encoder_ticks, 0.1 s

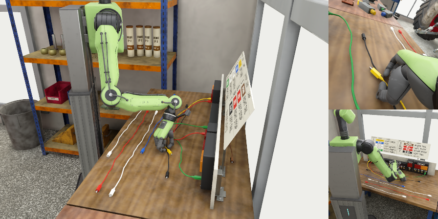R joints -4 32 92 -109 140, 316 -468 -1, 13 -15 -98, -76 -65 0, 7, tips 18 31 106, 18 62 107, 6 44 73, -10 40 65. Torso joints 773. Base. Camera 201 -1469 697, 9 89 -44, 99 -10 0
2000,2412,3092,807,3639,7,18,31,106,18,62,107,6,44,73,-10,40,65,773,0,0,2048

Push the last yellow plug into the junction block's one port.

1964,2435,3179,784,3650,0,18,35,105,19,59,106,6,43,73,-10,40,65,773,0,0,2048
